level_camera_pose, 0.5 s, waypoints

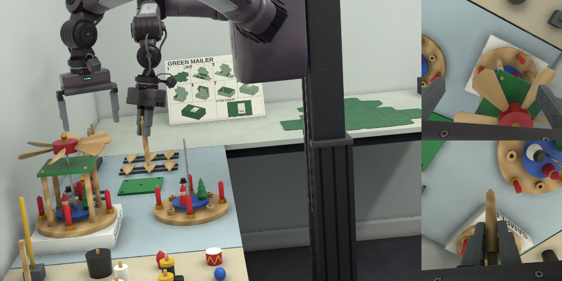R -226 424 1714, -17 97 -19, 76 1 -65, 14. L -316 328 1475, 0 100 0, -92 0 -39, 110. Base. Camera 649, -2 26 96, 100 9 0
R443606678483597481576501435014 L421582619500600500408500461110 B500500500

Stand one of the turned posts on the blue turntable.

R457615653483597481576500435000 B499501500
